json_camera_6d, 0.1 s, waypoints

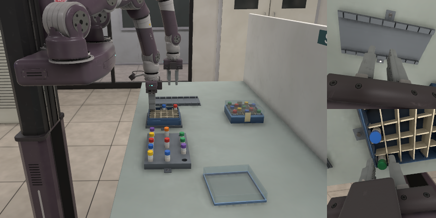R -51 -17 1324, 1 94 35, 1 35 -94, 29. L 48 -138 1501, 1 94 35, 100 -1 0, 26. Base. Camera 510, -1 -93 -35
{"right": {"position": [-0.051, -0.017, 1.324], "rotation": [1.000, -0.013, 0.001, 0.006, 0.354, -0.935], "gripper": 0.029}, "left": {"position": [0.048, -0.138, 1.501], "rotation": [0.001, -0.350, 0.937, 1.000, -0.008, -0.004], "gripper": 0.026}, "base": [0.000, 0.000, 0.000]}

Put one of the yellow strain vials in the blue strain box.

{"right": {"position": [-0.051, -0.020, 1.322], "rotation": [1.000, -0.017, 0.005, 0.010, 0.354, -0.935], "gripper": 0.029}, "left": {"position": [0.048, -0.138, 1.502], "rotation": [-0.006, -0.349, 0.937, 1.000, -0.010, 0.003], "gripper": 0.026}, "base": [0.000, 0.000, 0.000]}
